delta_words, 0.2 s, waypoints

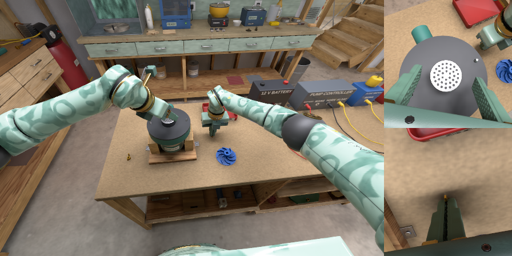R 97 558 455, -1 100 0, 100 1 10, 2. L -94 361 385, 29 82 49, 84 2 -54, 75. Base. Head -6 49. Camera 1420, 0 75 66, 100 0 0

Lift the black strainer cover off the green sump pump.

R down 1 tipaway 0 close 2 L right 4 down 34 away 7 ccw 1 close 7 B500500500
